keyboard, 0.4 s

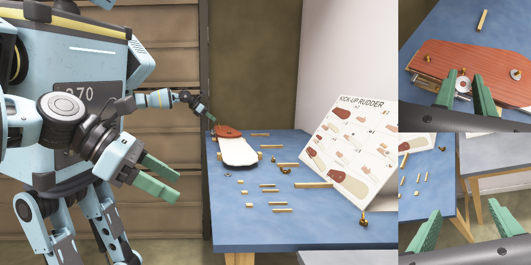R -52 184 393, 82 57 6, 8 -1 -100, 70. L 75 240 1375, 76 64 12, 16 -1 -99, 24. Base. Camera 348, 0 23 97, 100 2 0

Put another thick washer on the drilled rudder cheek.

L> d27 f13 w3 x24
